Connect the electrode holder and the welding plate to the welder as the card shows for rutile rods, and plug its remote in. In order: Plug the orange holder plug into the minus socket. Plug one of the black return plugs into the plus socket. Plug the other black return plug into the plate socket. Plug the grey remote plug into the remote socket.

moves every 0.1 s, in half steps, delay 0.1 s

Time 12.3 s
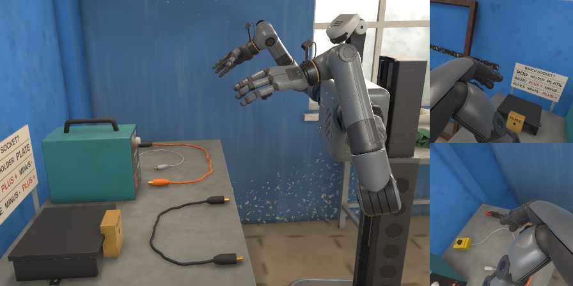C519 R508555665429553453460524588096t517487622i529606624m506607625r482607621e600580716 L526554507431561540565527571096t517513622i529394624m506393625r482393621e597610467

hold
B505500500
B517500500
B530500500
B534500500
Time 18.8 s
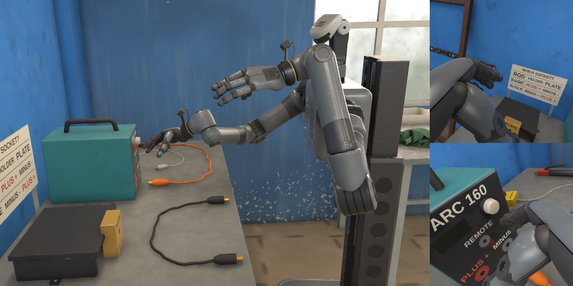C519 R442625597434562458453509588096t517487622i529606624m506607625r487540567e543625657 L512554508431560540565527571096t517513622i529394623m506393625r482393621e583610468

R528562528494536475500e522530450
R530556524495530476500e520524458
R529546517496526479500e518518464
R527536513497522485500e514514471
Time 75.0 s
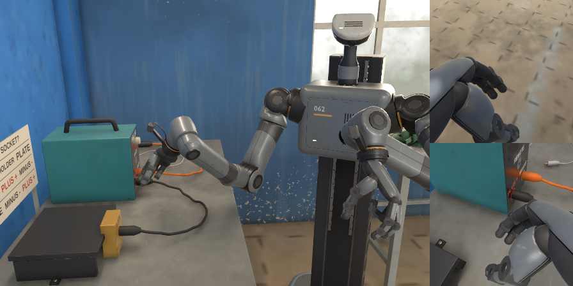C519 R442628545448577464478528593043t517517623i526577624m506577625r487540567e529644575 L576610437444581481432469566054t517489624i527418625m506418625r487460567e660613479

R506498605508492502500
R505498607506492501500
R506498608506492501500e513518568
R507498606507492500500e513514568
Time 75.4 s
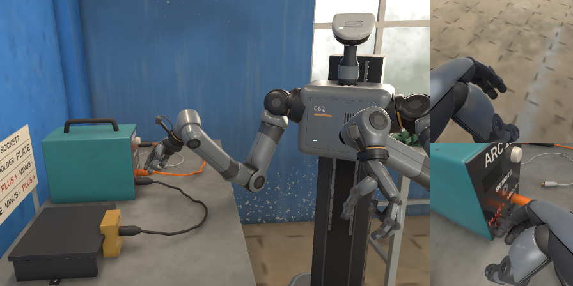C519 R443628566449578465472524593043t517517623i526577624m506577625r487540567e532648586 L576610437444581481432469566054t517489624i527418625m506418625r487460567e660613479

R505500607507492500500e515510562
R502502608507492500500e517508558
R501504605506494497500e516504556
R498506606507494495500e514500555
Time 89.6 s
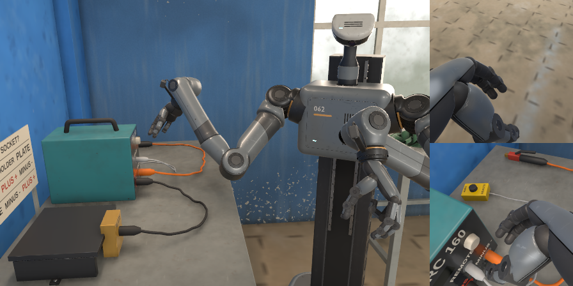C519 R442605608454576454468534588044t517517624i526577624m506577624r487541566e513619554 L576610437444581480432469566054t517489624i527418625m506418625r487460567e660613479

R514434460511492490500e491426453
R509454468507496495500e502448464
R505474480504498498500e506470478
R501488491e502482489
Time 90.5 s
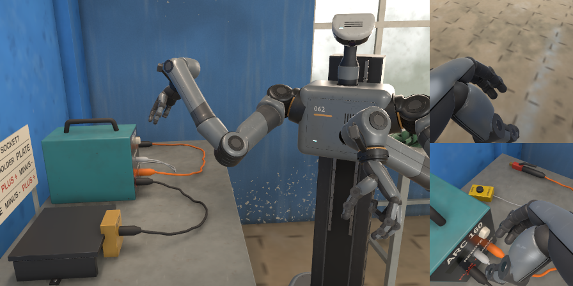C519 R445594601460581457466531589044t517517624i526577624m506577624r487541566e512606546 L576610437444581480432469566054t517489624i527418625m506418625r487460567e660613479

R540488519509504505500e521482473
R556482528512506507500e525476468
R569480533514506508500e521494480
R572480535514508508500
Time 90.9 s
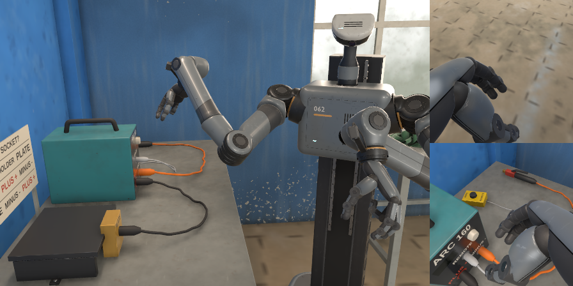C519 R453591605456581463468524591044t517517624i526577624m506577624r487541566e516603541 L576610437444581480432469566054t517489624i527418625m506418625r487460567e660613479

R569482536514508508500
R561484531512506507500
R545488522509504505500
R528494512505502503500
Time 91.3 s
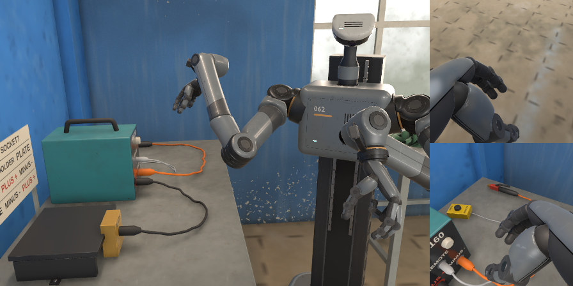C519 R468587613448582474471512595044t517517624i526577624m506577624r487541566e518606540 L576610437444581480432469566054t517489624i527418625m506418625r487460567e660613479

R512498507503502502500
hold
hold
hold
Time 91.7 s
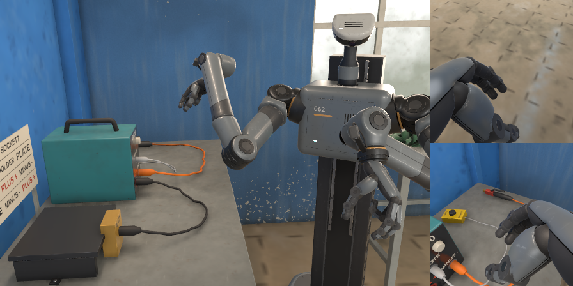C519 R471586615447581477473509596044t517517624i526577624m506577624r487541566e518607541 L576610437444581480432469566054t517489624i527418625m506418625r487460567e660613479

hold
hold
hold
hold
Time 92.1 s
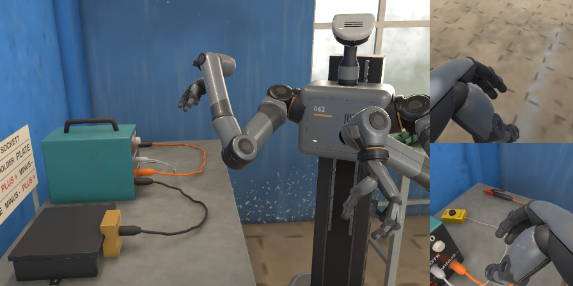C519 R471586615447581477473509596044t517517624i526577624m506577624r487541566e518607541 L576610437444581480432469566054t517489624i527418625m506418625r487460567e660613479

hold
hold
hold
hold
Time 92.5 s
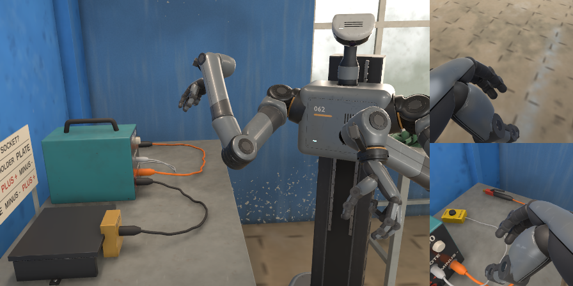C519 R471586615447581477473509596044t517517624i526577624m506577624r487541566e518607541 L576610437444581480432469566054t517489624i527418625m506418625r487460567e660613479

done
